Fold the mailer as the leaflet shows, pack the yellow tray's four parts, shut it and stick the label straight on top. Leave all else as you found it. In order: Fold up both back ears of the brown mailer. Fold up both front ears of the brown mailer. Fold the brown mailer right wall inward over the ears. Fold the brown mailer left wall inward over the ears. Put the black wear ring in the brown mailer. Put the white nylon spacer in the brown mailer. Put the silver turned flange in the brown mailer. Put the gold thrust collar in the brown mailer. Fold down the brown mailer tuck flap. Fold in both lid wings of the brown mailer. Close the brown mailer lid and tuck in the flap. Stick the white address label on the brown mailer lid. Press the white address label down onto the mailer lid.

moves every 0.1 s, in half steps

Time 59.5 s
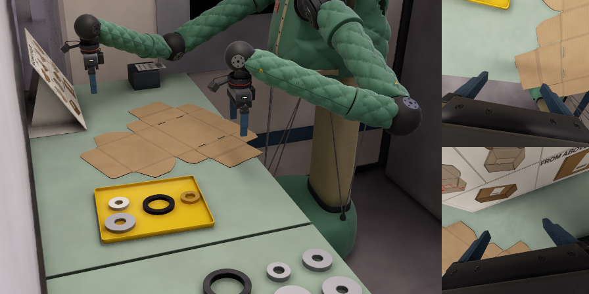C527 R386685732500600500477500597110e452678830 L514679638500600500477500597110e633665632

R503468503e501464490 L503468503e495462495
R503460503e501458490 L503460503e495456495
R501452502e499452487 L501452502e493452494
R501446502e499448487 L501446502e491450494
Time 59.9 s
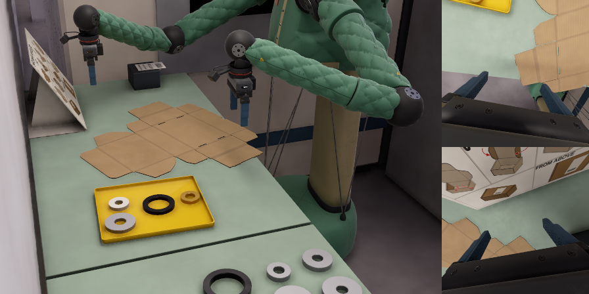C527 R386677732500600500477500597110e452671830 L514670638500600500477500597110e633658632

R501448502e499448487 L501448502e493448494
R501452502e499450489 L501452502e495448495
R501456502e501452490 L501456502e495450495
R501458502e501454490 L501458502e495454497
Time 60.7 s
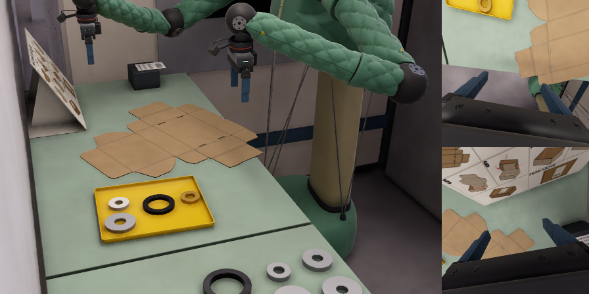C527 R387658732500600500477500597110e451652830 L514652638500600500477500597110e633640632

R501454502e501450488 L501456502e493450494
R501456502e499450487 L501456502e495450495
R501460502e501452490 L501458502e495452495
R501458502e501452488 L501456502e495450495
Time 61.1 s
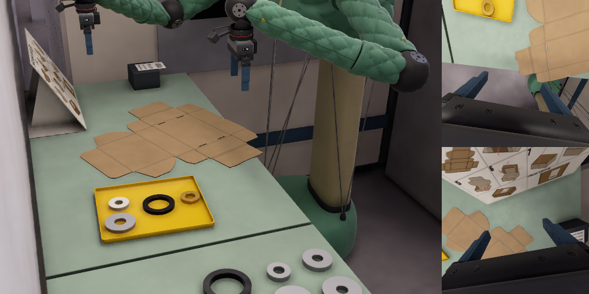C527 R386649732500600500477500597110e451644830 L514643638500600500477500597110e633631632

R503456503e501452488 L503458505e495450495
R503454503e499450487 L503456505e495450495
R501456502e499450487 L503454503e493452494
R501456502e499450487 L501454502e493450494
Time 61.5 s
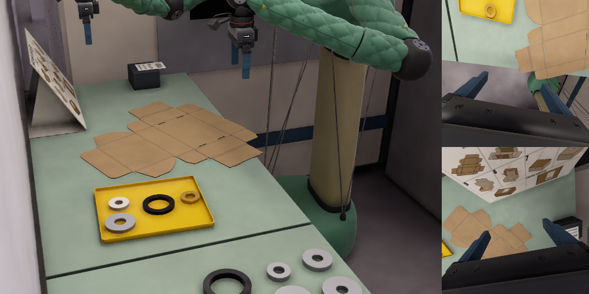C527 R386640732500600500477500597110e451635830 L514634638500600500477500597110e633622632

R503458503e501452488 L501458502e493450494
R503456503e501452488 L501458502e493450494
R501458502e499452487 L503456503e493452494
R501460502e499452487 L503458503e493454494
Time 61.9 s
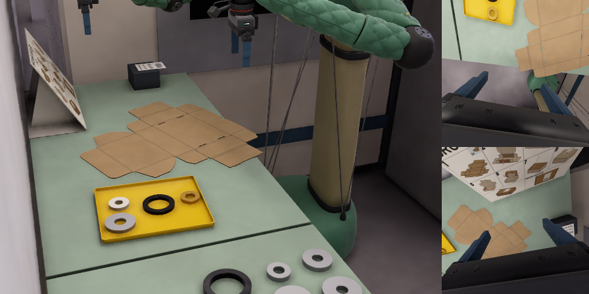C527 R386632732500600500477500597110e451626830 L514626638500600500477500597110e633614632

R501460502e499452487 L501458502e493452494
R503458503e501452488 L501460504e493452494
R503464505e501454488 L501464504e495454497
R501472504e503460488 L503472503e497458497
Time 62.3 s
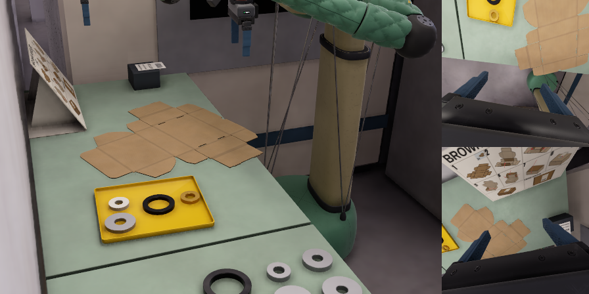C527 R386625732500600500477500597110e452618830 L514618638500600500477500597110e633606632

R501484502e501472488 L503484503
hold
hold
hold
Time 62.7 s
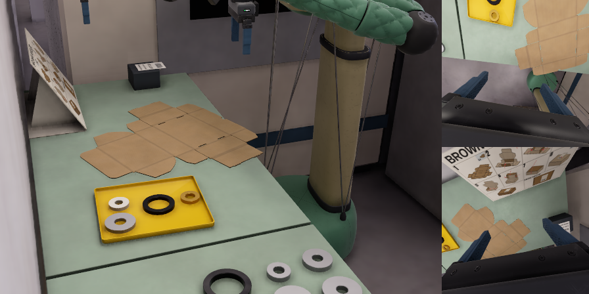C527 R386624732500600500477500597110e452616830 L514618638500600500477500597110e633603632

L501494502
hold
hold
B499502500
B498506500
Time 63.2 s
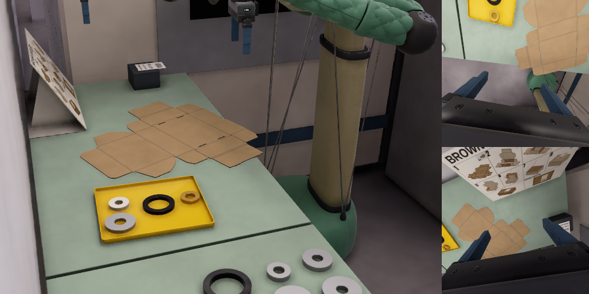C527 R386624732500600500477500597110e452616830 L514617638500600500477500597110e634603632

B497510499
B496513499
B496516499
B495519499
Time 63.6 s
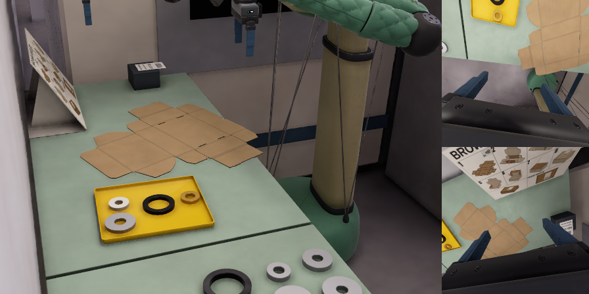C527 R389624727500600500478500597110e455616825 L516618633500600500477500597110e636604627

B493523498
B492526498
B492528498
B491531498
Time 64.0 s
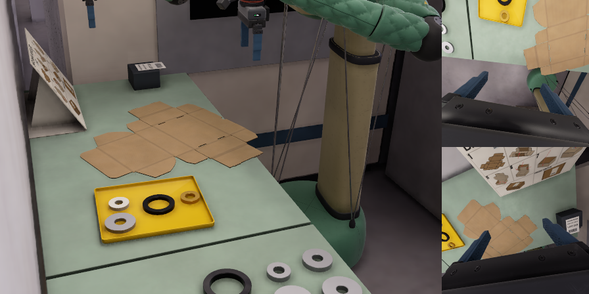C527 R394624719500600500478500598110e460616816 L521618624500600500478500598110e640603617

B490534498
B490536498
B489538498
B488541497
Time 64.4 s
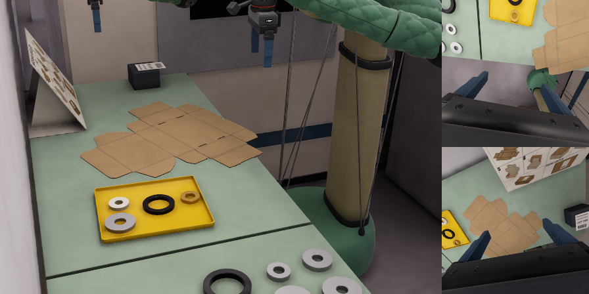C527 R401624706500600500479500598110e468616803 L527618610500600500479500598110e647603603

B488542497
B488543497
B487545497
B487545497
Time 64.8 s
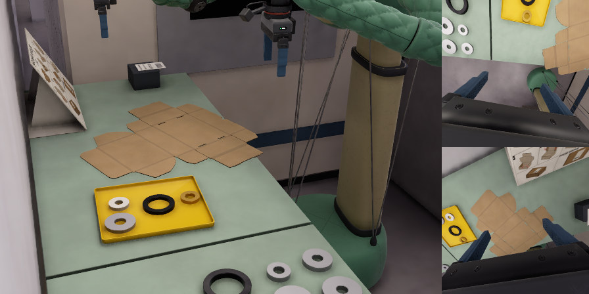C527 R410624691500600500480500598110e477616788 L535618594500600500480500598110e654603585

B487547497
B487546497
B486547497
B486546497
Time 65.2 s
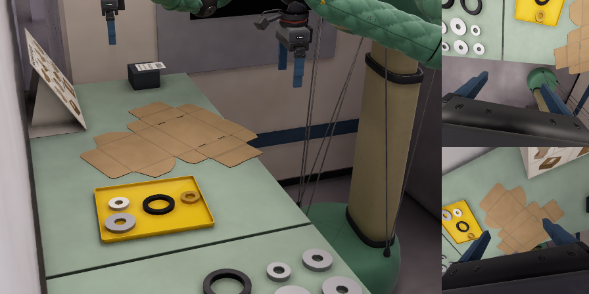C527 R418624675500600500481500598110e487616771 L543618576500600500480500598110e662603567

B487546497
B487545498
B487544497
B488541497
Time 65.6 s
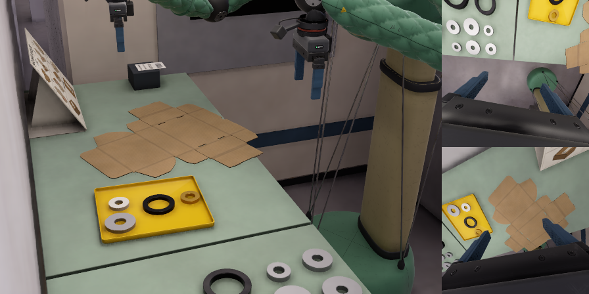C527 R427624658500600500481500598110e496616754 L550618559500600500481500598110e669603549

B488541498
B489540498
B489537497
B490535497
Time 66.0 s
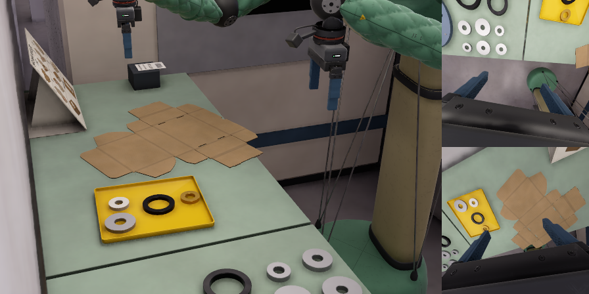C527 R434624645500600500482500598110e505616740 L557617544500600500482500598110e676603532

B491532498
B491530498
B492527498
B493524499
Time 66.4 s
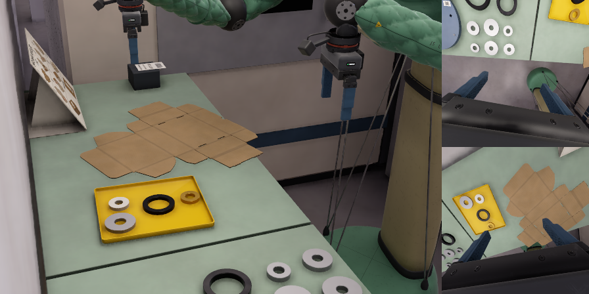C527 R440624634500600500483500599110e511616729 L562618533500600500483500598110e681603520

B494521499
B495517499
B496514499
B497511499
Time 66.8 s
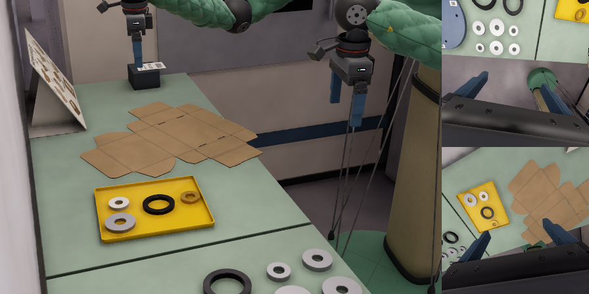C527 R443624627500600500483500599110e514616722 L565618526500600500483500599110e684603513

B498507499
hold
hold
hold
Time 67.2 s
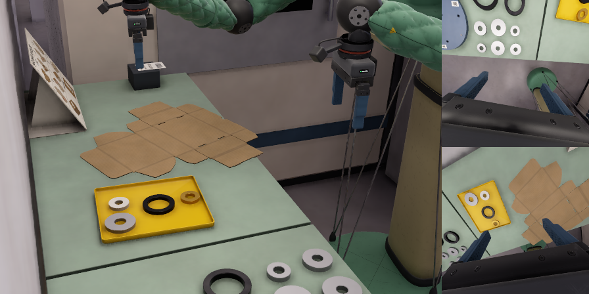C527 R444624626500600500483500599110e515616720 L566618524500600500483500599110e684603511

hold
hold
R497520528500496500492e484486531 L483522533500496500492e489432472
R487542557500490500483e472478577 L460546566500490500483e472368449
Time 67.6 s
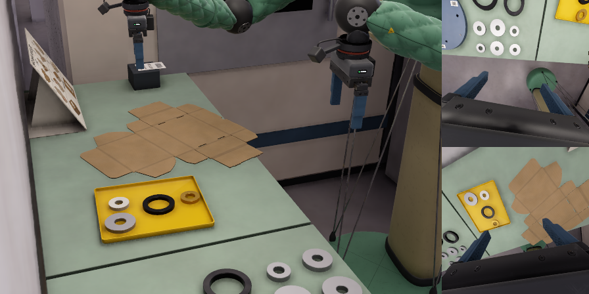C527 R444626628500600501482499598110e514616724 L564620527500600500482500598110e684599509

R482550572500490500500e468470591 L452552581500490500500e449360450
R483548568498490500487e471464581 L452548581500490502492e432368458
R488538553498492500500e484476554 L465538563500492502500
R492524537498494500500e494490525 L478528544502494500500e440388476
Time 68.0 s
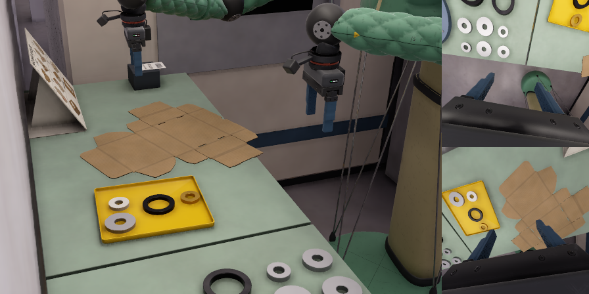C527 R440636641500600500475500597084e509611743 L554630542501600499475501597085e673572501

R497518526500494500500 L488522530502496500500
R498518524500496500500 L489520526501496502500
R497516526500496500492 L488518530501496502491
R493522533500496500500 L482518537500494500500
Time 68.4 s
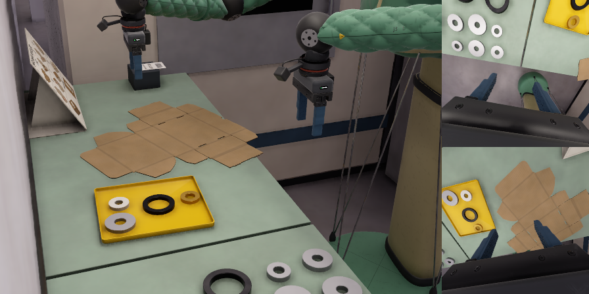C527 R439641645500600501472499596076e509613748 L550636548500600500472500596076e662549498

R490528541498494500500 L475524547500494500500
R489532543498494500500 L472530553500494500500
R490534545500492500491 L470536554502494500492
R491538551500490500500 L464542561501492502500
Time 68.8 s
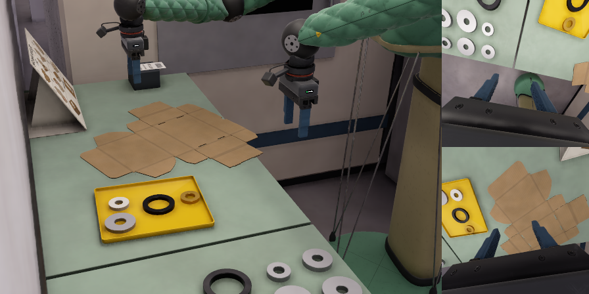C527 R436648655500600500467500594067e510616755 L543643558501600499467501594068e638526502

R490542555500490500492 L462548569501490502491
R486548562500490500500 L457552578502490500500
R485552566500490500491 L454554581500490500492
R484552570500490502500 L452556583500490500500e353512551
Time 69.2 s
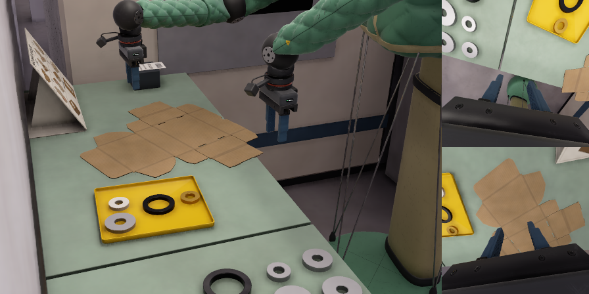C527 R432659667500600500460500592050e513619765 L533655573501600499460501592051e608519510

R485550566500488502492 L452554583501490502491
R486548562500490500500 L455552577501490502500
R489544559500490500491e506504518 L459550572501490502492e378520566
R488540553500490500500e504502516 L462546567502492500500e373496585
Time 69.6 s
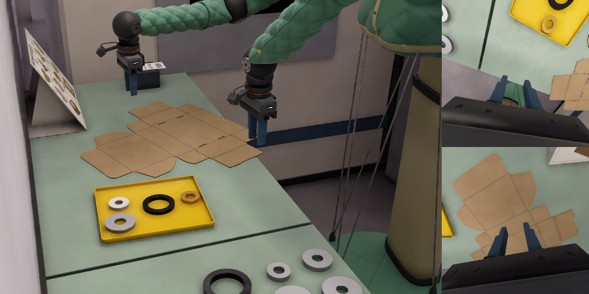C527 R429671680500600500452500588033e516622774 L523667589500600500453500588034e582522521

R489538549500492500500e504504509 L466540561500492500500e368476604
R489538551500492500492 L465536557500492502492e372470620
R487544557500490500500 L476526545500494502500e402480601
R486546561498490501500 L490510522e452496552
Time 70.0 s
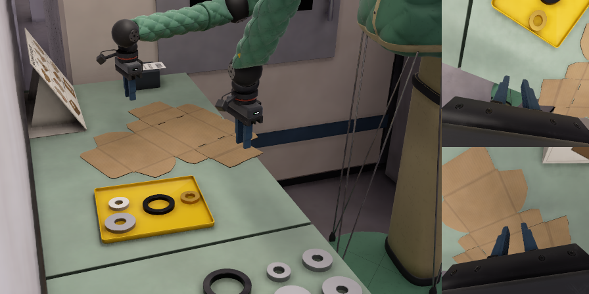C527 R425680691500600500446500584025e518623779 L515675600500600500448500586026e558515543

R494528540
hold
R503494497502500500500
hold
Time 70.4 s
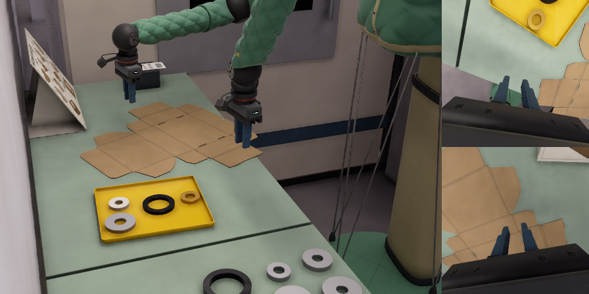C527 R424684696500600500445500583025e519624782 L515675601500600500448500586026e557514544

hold
R501500504
R502498507 L502494507
hold
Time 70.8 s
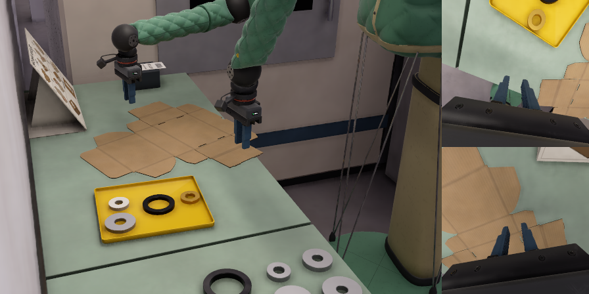C527 R424684696500600500445500583025e519624782 L515676601500600500448500586026e557514544

hold
hold
hold
hold
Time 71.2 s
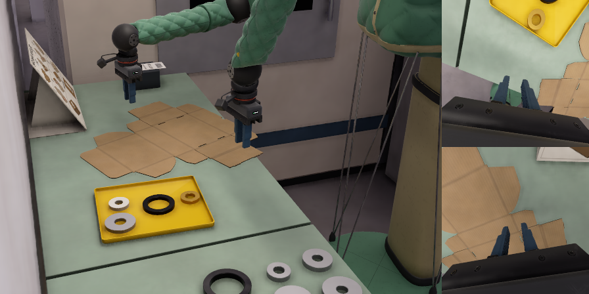C527 R424684696500600500445500583025e519624782 L515675601500600500448500586026e557514544

hold
L502494499
L503492495
L502488492500498500500e502514492
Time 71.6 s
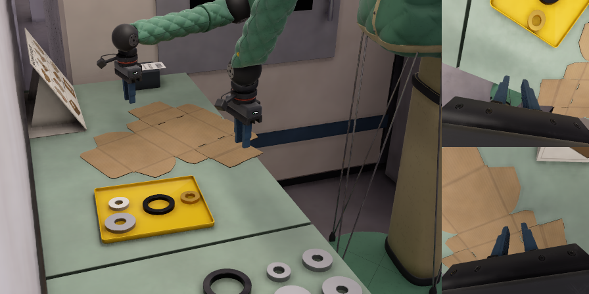C527 R424684696500600500445500583025e519624782 L515675600500600500448500586026e558514544

L503486488e508512486
L502484484500498502500e510510486
L503482482498498501500e513510483
L502480478498498501500e518510480
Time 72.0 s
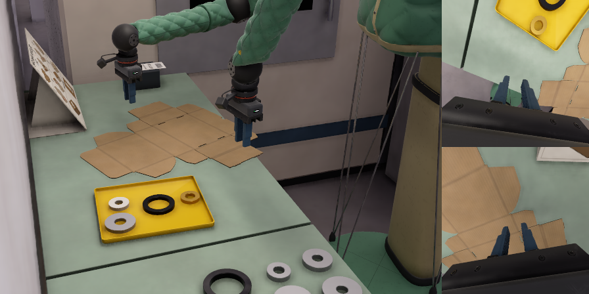C527 R424684696500600500445500583025e519624782 L515672597499600499447500585026e563513540

L502478476498498501500e521510476
L503474472500496502500e525508475
L504470470500496502500e530506471
L506470469498496501500e533510469
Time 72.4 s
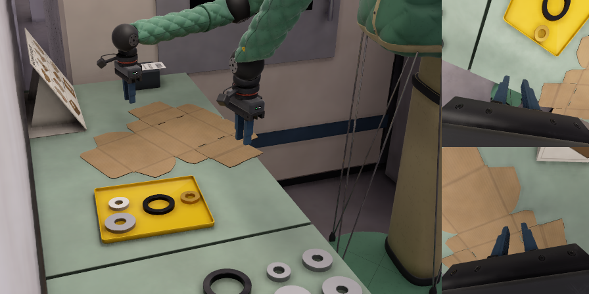C527 R424684696500600500445500583025e519624782 L515667590498600499445500583026e571513533

L507470467498496501500e535512468
L508468463e540510467
L508466461500496500500e541510467
L510464461500494502500e546512466
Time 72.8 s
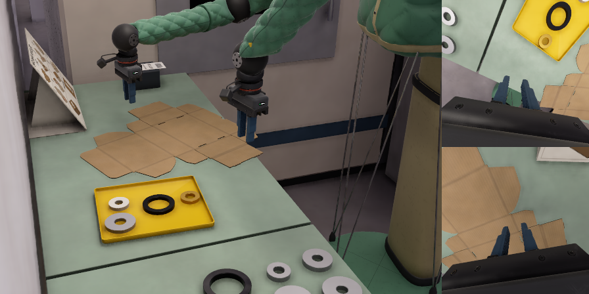C527 R424684696500600500445500583025e519624782 L517661582498600498443500582026e583513524

L514464462e551514463
L516462461500496500500e553518464
L517462459500494500500e552518468
L519464459e554522468
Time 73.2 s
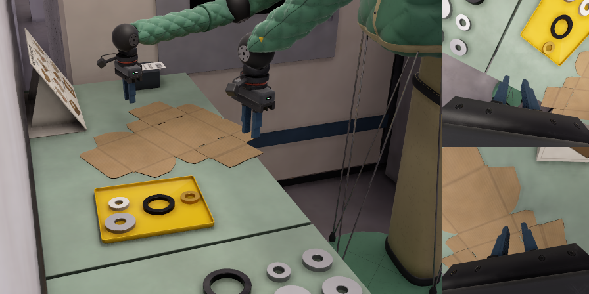C527 R424684696500600500445500583025e519624782 L519653573497600499440499580026e598515515

L521462460500496502500e558524467
L523462460502496500500e562524468
L524464463502496500500e559528472
L526466463502496500500e561534472
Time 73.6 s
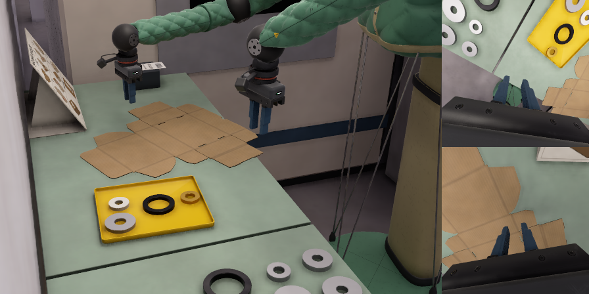C527 R424684696500600500445500583025e519624782 L524646564496600500437498578026e615520507

L527464466504496501500e562534475
L531466467504496501500e564536477
L533468469504496501500e558538482
L532470471504498501500e558542484
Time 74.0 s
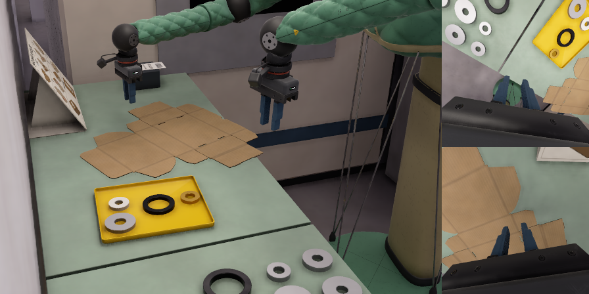C527 R424684696500600500445500583025e519624782 L530639557495600503435495576026e634529501

L534472474506498500500e562542485
L535474476506498500500e552542491
L537474478506498500500e556544492
L536476482506498501500
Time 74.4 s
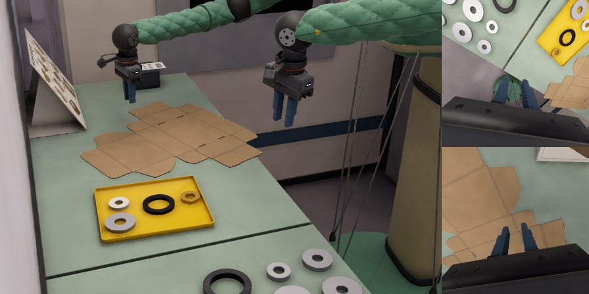C527 R424684696500600500445500583025e519624782 L537634551495600507434491575026e651542498

L537480485506500501500
L537482485508500502500
L536484489508500500500
L535484492508502500500
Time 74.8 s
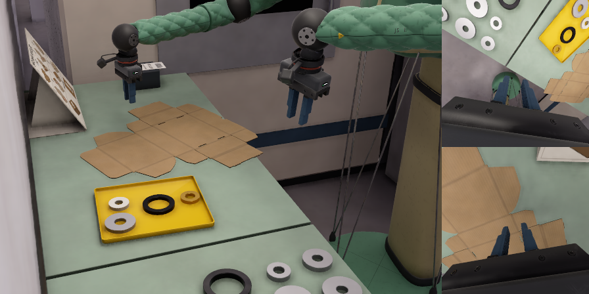C527 R424684696500600500445500583025e519624782 L544631547493599513434486574026e667558499

L533486494508502502500
L532488496508502502500
L533490498508502502500
L531490500508502502500
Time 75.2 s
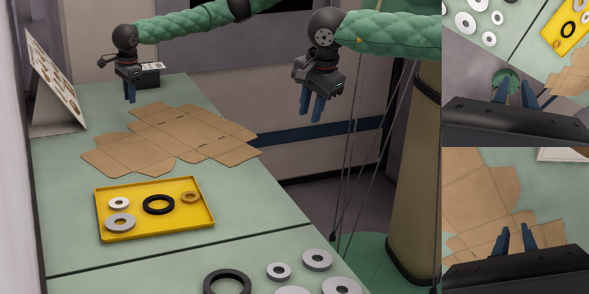C527 R424684696500600500445500583025e519624782 L551629546492598519436480574026e677572501

L531492502510502502500e526548513
L528492503510504502500e521550514
L526496505508504502500e515548514
L523496506507504504500e515542514
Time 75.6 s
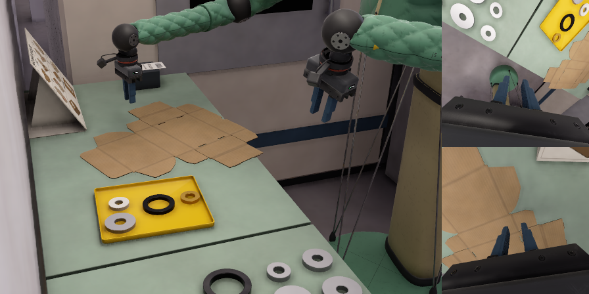C527 R424684696500600500445500583025e519624782 L556628546491596526438474574026e685586506

L523496508507504504500e511542515
L523496508508504502500e509542515
L518496509506504501500e505536512
L518498509505504503500e503534513
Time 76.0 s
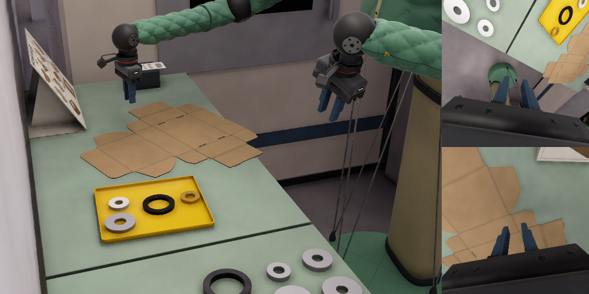C527 R424684696500600500445500583025e519624782 L561628547489594531441469574026e690598511

L516498508505502503500e503534513
L514498508506502501500e499532512
L513496507506504501500e498526510
L513498507e498524510
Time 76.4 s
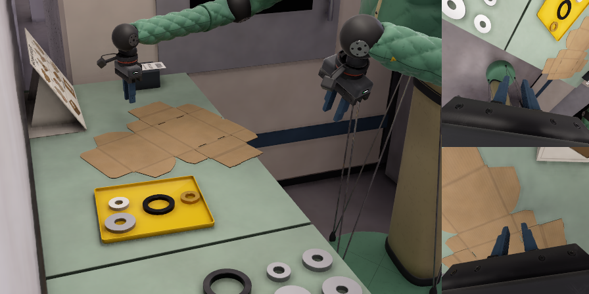C527 R424684696500600500445500583025e519624782 L563628548488593536443464574026e692607515

L511498507503502503500e496520507
L510498509503502503500e494518507
L508498508e493514504
L507496506502502500500e492506500
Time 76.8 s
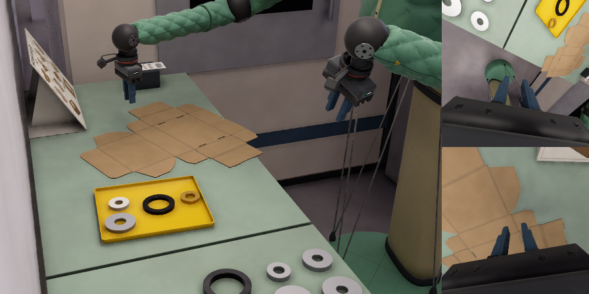C527 R424684696500600500445500583025e519624782 L565628549487592538444462574026e694613518

Le490502498
L505496503
hold
hold
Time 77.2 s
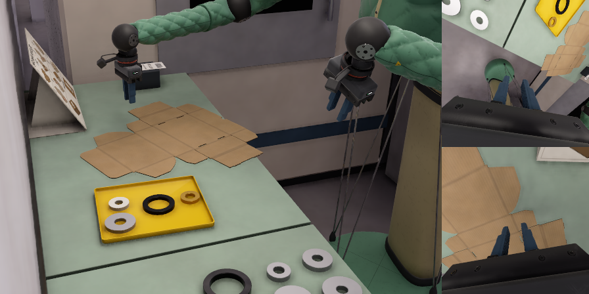C527 R424684696500600500445500583025e519624782 L566628549487591538445461574026e694614519

hold
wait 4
R503496503500500500475 L491532527498500500474
L478568552
R501498502 L471582563496498499500
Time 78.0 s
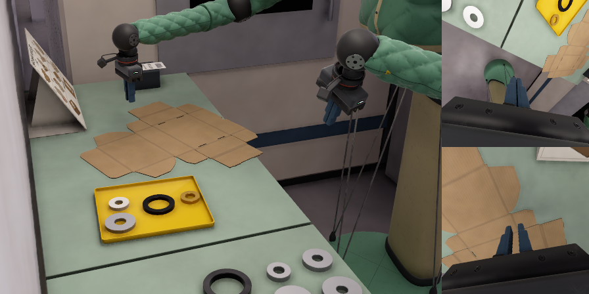C527 R425684696500600500445500583002e519624782 L562638556488592538445462574000e692614519

L472580561494498499500
L473582563494498499500
L473584563496498499500
L472580561496498501500e445538506
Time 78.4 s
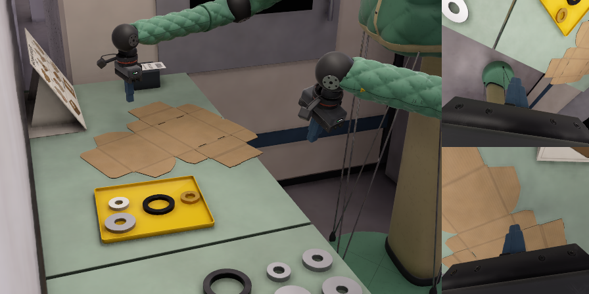C527 R424684696500600500445500583000e519624782 L556656569489593534443466575000e685615517

L468578562494498500500e440556516
L463570565494498499500e430568523
L456562565494498499500e424576532
L450554568492498498500e415584542
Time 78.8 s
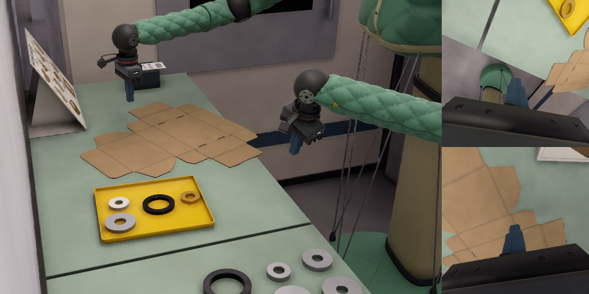C527 R424684696500600500445500583000e519624782 L547671582490595529442471576000e672627521

L443544568490496498500e409584549
L438540573490496498500e401584557
R500500506 L434536572490498498500
R496514522498496500500 L434534572488498497500
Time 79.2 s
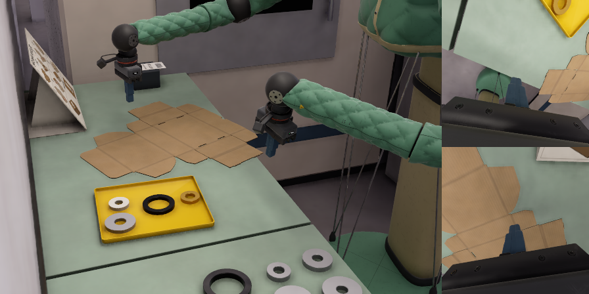C527 R424685697500600500444500583000e519624782 L532681597492597522439478576000e653644532

R492528539498494500500 L434536572488496497500
R489536549500492500500 L434536574490496498500
R489536549500492500500 L434534572490498498500
R490538547500492502500 L432534571488498497500
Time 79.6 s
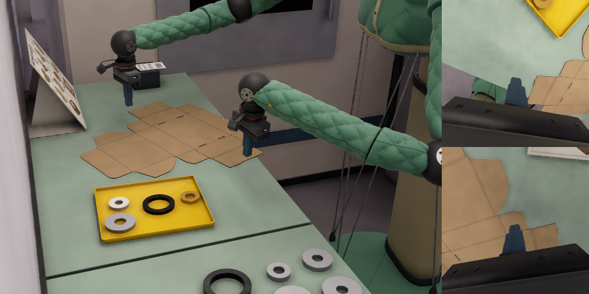C527 R421693707500600500440500580000e520625785 L517689612495599514437486576000e634656545

R490536547500492502500 L432536571488496497500
R490536545500492500500 L432536573490496498500
R491534543500492500500 L435536570490498498500
R492534537500494500500 L435536570490498498500
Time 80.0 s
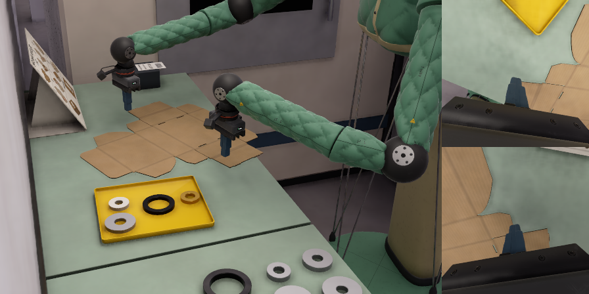C527 R419702716500600500435500576000e522627788 L502698627498600507435493576000e615662560

R497530528500496500500 L440534565490496498500
R499526518500496500500 L448534557492496498500
R501524511 L455534548492498498500
R504520501 L468536535
